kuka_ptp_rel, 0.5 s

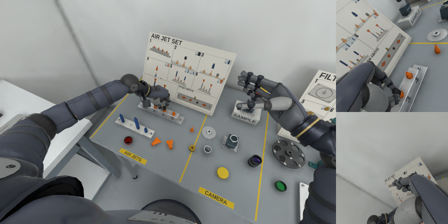R joints 4 18 4 140 -116 61 -109, 427 -87 1226, 8 100 -3, 100 -8 -5, 96, tips 15 -12 123, 21 106 124, 4 106 125, -13 107 122, -28 104 102. L joints 37 44 -50 94 66 -49 -12, 552 164 917, 3 -11 -99, -69 72 -10, 0, tips 17 -37 123, 16 -58 125, 7 -45 63, -10 -43 56, -22 -42 51. Torso joints 800. Base. Head 16 54. Camera 118 20 1502, 57 16 -81, 27 -96 0

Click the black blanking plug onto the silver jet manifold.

R: PTP_REL {A1 -0.23, A2 0.04, A3 0.20, A4 0.47, A5 0.05, A6 0.07, A7 0.14}
L: PTP_REL {A1 0.50, A2 0.55, A3 0.34, A4 1.54, A5 -0.23, A6 -1.03, A7 1.25}
